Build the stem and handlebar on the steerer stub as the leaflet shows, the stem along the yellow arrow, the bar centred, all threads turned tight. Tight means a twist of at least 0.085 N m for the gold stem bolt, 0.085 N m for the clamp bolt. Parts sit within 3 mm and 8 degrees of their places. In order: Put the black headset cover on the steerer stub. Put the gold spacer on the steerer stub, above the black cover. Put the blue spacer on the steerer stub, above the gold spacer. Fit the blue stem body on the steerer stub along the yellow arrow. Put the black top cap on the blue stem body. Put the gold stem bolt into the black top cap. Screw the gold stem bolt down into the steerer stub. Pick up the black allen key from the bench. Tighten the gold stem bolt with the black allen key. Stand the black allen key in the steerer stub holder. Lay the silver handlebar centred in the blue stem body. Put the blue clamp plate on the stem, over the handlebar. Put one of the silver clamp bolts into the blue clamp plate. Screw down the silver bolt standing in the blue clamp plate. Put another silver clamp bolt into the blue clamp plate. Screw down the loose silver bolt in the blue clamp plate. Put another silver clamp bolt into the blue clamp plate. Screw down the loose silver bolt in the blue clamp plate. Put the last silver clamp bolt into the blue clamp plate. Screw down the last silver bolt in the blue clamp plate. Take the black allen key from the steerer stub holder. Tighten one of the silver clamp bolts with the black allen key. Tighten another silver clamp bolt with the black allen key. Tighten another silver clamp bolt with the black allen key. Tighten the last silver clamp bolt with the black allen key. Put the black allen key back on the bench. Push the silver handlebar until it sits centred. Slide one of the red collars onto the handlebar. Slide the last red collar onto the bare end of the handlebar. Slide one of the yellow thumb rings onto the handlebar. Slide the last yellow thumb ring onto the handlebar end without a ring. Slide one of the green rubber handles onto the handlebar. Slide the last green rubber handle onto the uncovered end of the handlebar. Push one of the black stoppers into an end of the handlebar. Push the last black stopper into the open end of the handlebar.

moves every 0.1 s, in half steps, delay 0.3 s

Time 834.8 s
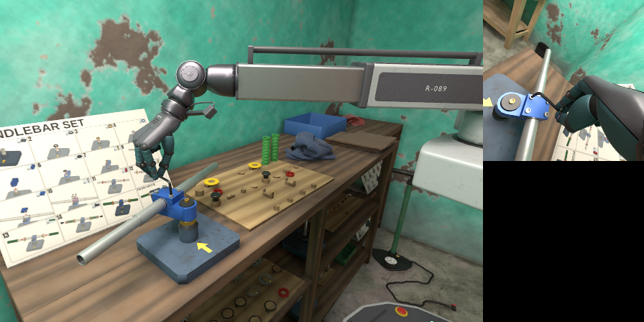C521 R452565400495600507428501430000t515539622i524555621m507554622r492529564l483531557e497514419

hold
hold
hold
R499498501500492500500
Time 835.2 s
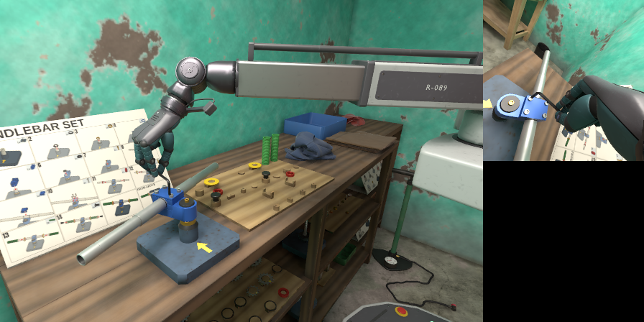C521 R452563399495600507428501430000t516539622i524555621m507554622r492529564l483531557e497511418

R499498499500484500500
R496498498499480501500
R496500498499482501500
R497500500500490500500
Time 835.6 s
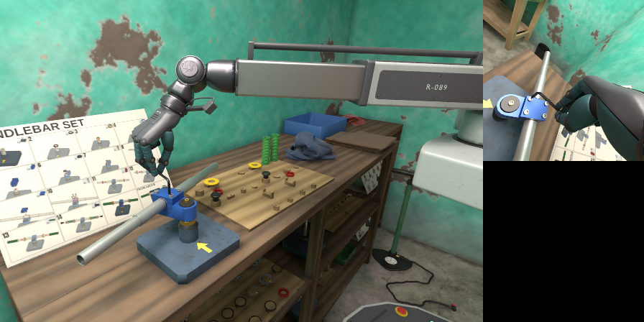C521 R452563399495600507431501427000t516539622i524555621m507554622r492529564l483531557e496511419

hold
hold
R500500500500492500500
R499502499501486499500
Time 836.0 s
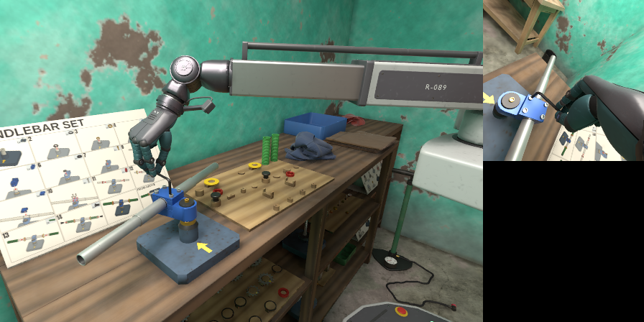C521 R451563398494600506439501421000t516539622i524555621m507554622r492529564l483531557e494512420

R499502499501490499500
hold
R500500503
R500502503
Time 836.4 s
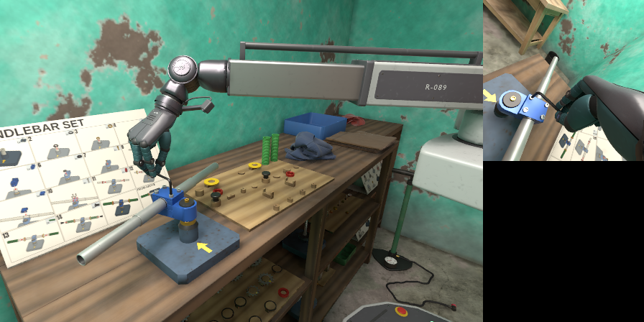C521 R451563398494600506444502417000t516539622i524555621m507554622r492529564l483531557e492512420

hold
hold
R500502500
hold
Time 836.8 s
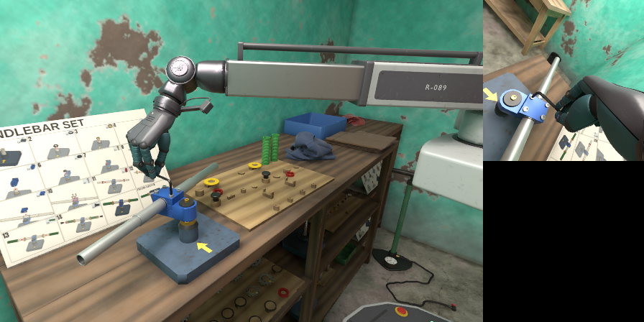C521 R451564398494600506445502417000t516539622i524555621m507554622r492529564l483531557e492512420

hold
hold
R501502504
R501504504
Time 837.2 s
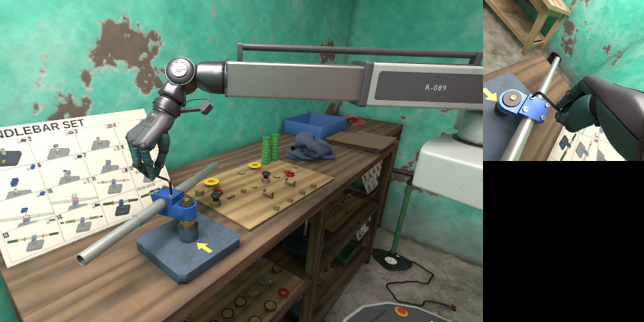C521 R450564397494600506445502417000t516539622i524555621m507554622r492529564l483531557e491512420

hold
R501500501500498500500
R500500500500492500500
R499500499500486500500
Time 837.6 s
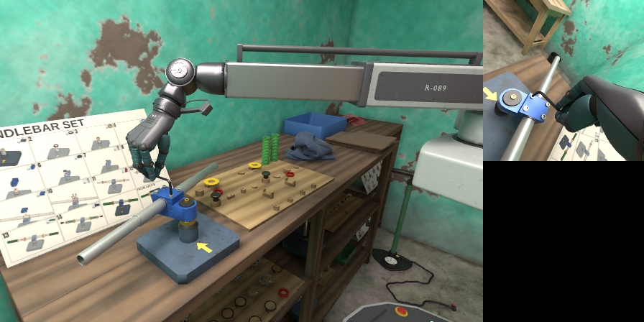C521 R450565398494600506445502417000t516539622i524555621m507554622r492529564l483531557e491513420

R499500499500490500500
R500500500499496501500
R499500499499496501500
R499500496500494500500
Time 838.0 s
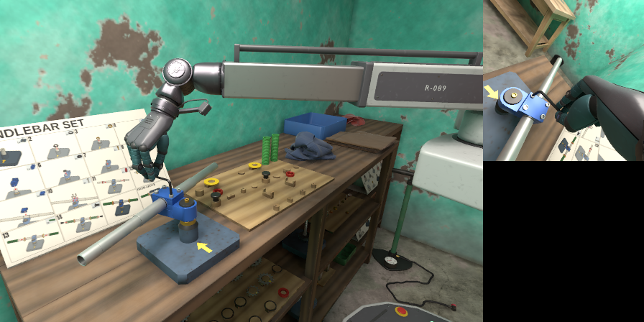C521 R450565397494600506451502413000t516539622i524555621m507553622r492529564l483531557e489513420

R499500496
hold
R505500506500508500500
R508500512500516500500
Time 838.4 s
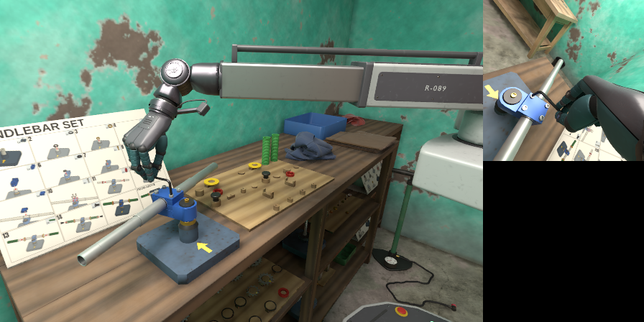C521 R449565396493600506453502412000t515539622i524555621m507554622r492529564l483531557e488513420

R507498510500512500500t501517493m498491495
hold
R500500503
Rm499492496
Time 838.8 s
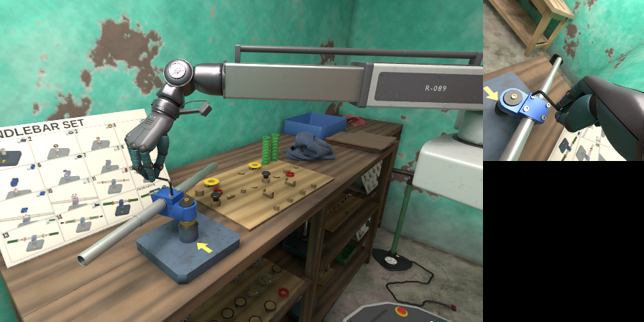C521 R451565397494600506447502415000t516539622i524555621m507554622r492529564l483531557e491513420

hold
hold
R498498504501498501500
R498496504501494501500
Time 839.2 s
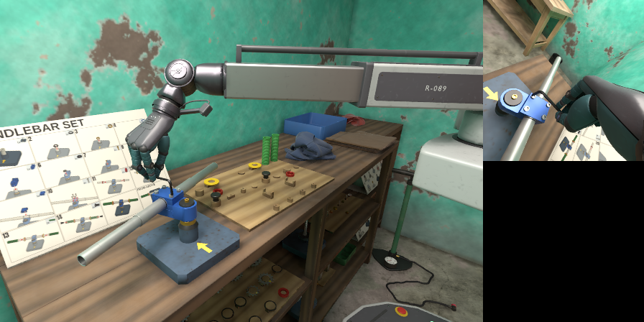C521 R451565397494600506447502415000t515539622i524555621m505554622r492529564l483531557e491513420

hold
hold
R501500504497506500500
R500498506497510500500
R500498506500506500500
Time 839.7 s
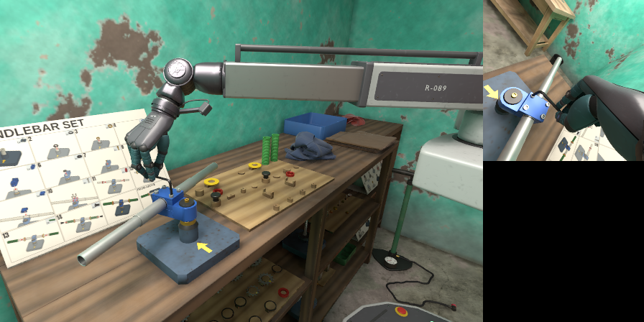C521 R450565397493600507449502414000t515539622i524555621m505554622r492529564l483531557e490513420

R500498503501504501500
R503500503500508500500
R504500504500510500500
R501498504500508500500
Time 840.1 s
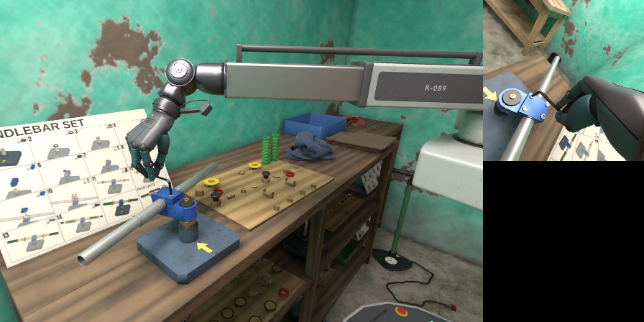C521 R450565398494600506445502417000t515539622i524555621m505554622r492529564l483531557e491513420

R501498501500502500500
R501500499500494500500t501516493i499495498m501492496
R500500497500488500500
R500500497
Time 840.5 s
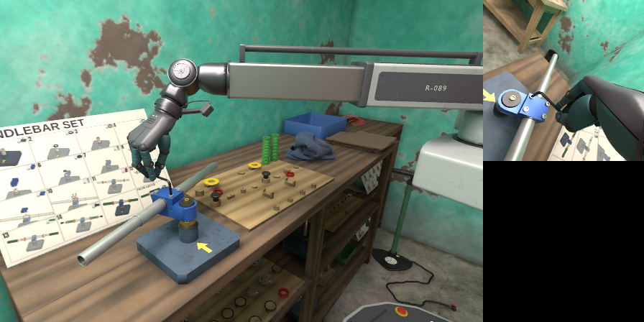C521 R451565398494600507440502420000t515539622i524555621m505554623r492529564l483531557e493513419

R501500499500496500500
R501500499500492500500
R501500499499488501500
R503500500
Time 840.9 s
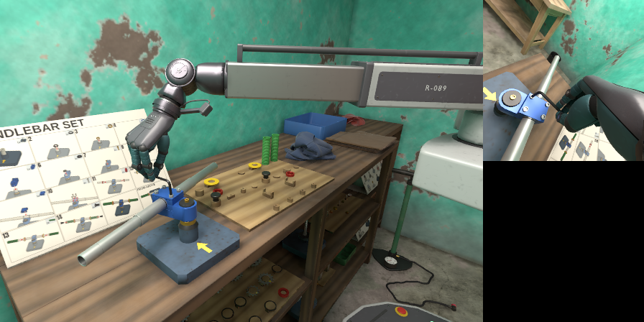C521 R450565397494600507445502417000t514540622i524555621m507554623r492529564l483531557e491513419

R504500502499496499500
R501500501499494499500
R501500501500492500500
R501500501500494500500
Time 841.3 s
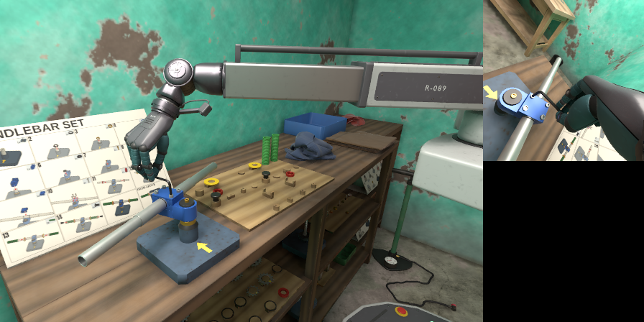C521 R450565397493600506450502414000t514540622i524556621m507554623r492529564l483531557e490513420

R501500501500500500500
R504500504500510500500
R504500507500518500500
R505500509500522500500
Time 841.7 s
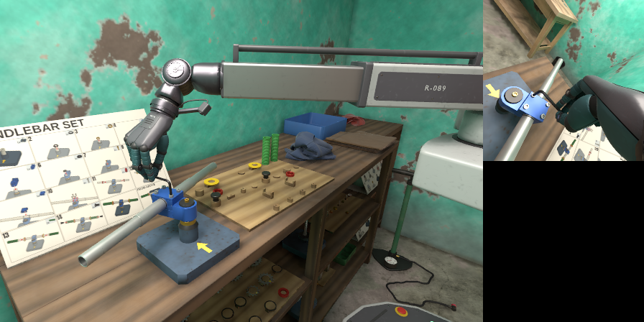C521 R450565397493600506453502412000t515540622i524556621m507554622r492529564l483531557e489513420

R505500509500522500500
R503500506500514500500
R500500503500502500500
R500498500500492500500
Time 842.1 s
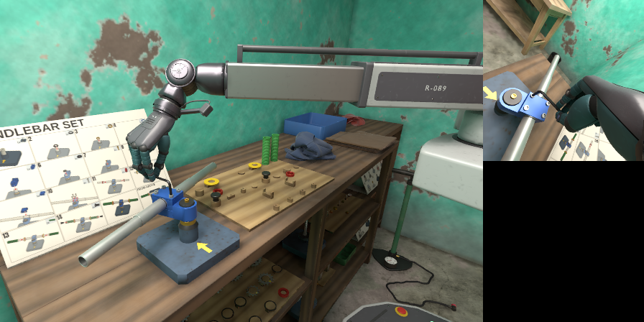C521 R451565398494600507442502419000t515540622i524556621m507554623r492529564l483531557e493513419

R499498499500486500500
R499500499500488500500
hold
hold
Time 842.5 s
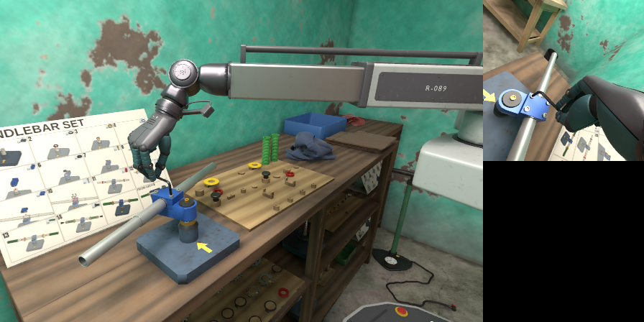C521 R451565398494600507442502419000t515540622i524556621m507554623r492529564l483531557e492513419

R501494501
R501488501
R501486504i499494498m499491495
R501488504
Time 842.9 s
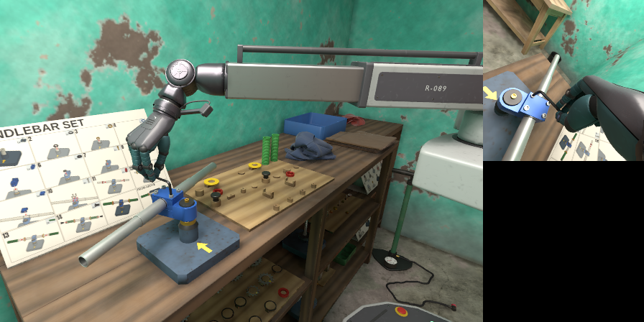C521 R451565398494600507445502417000t515540622i524556621m507554623r492529564l483531557e491513419

hold
hold
R500498503
hold
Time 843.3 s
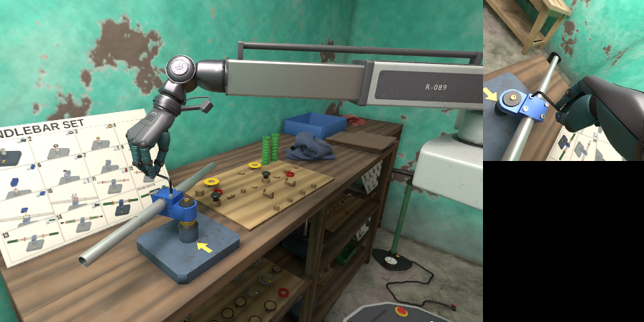C521 R451563398494600507445502416000t515540622i525556621m507554622r492529564l483531557e492511420

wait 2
R499498499499492501500
R496498496499484501500
R496500496499482501500
R497500497499484501500
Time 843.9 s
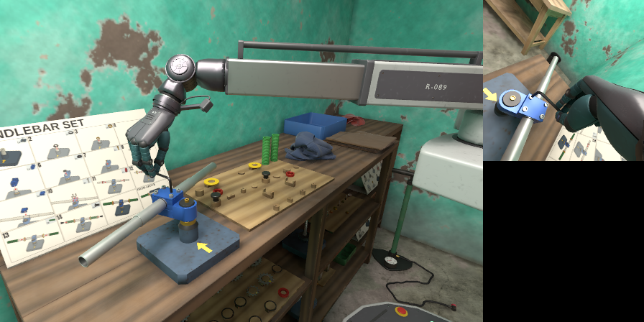C521 R450562397493600506447502415000t515540622i525556621m507554622r492529564l483531557e491511420

R499498499499490501500t502516493
hold
hold
R503498506500508500500
